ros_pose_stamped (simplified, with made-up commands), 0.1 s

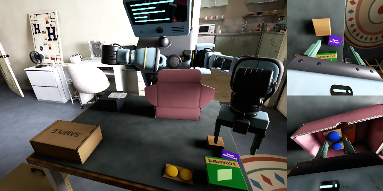R 413 89 56, 25 2 -97, -10 100 0, 47. L 671 306 72, 0 0 -100, 27 96 0, 88. Base. Camera 1069 149 419, -86 -27 -43, -28 96 -6
right_pose: {position: {x: 0.4134, y: 0.0889, z: 0.0565}, orientation: {x: -0.048, y: 0.991, z: 0.006, w: 0.126}}
right_gripper: {position: 0.0472}
left_pose: {position: {x: 0.6714, y: 0.3063, z: 0.0722}, orientation: {x: -0.134, y: -0.991, z: 0.001, w: 0.001}}
left_gripper: {position: 0.0876}
base: {forward: 0.0000, left: 0.0000, turn_left: 0.000}

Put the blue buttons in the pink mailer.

right_pose: {position: {x: 0.4141, y: 0.0884, z: 0.0397}, orientation: {x: -0.048, y: 0.991, z: 0.007, w: 0.125}}
right_gripper: {position: 0.0602}
left_pose: {position: {x: 0.6714, y: 0.3063, z: 0.0725}, orientation: {x: -0.134, y: -0.991, z: 0.001, w: 0.001}}
base: {forward: 0.0000, left: 0.0001, turn_left: 0.000}
